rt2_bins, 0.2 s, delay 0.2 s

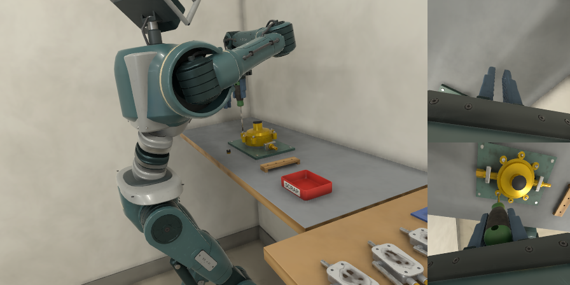R 374 131 216, -1 -2 -100, 28 -96 2, 32. L 463 401 130, 0 0 -100, 96 27 0, 15. Base. Camera -234 -866 380, 41 87 -29, 88 -45 -11

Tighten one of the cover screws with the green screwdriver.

0 128 128 123 128 128 139 255 128 128 128 128 128 128 221 128 128 128
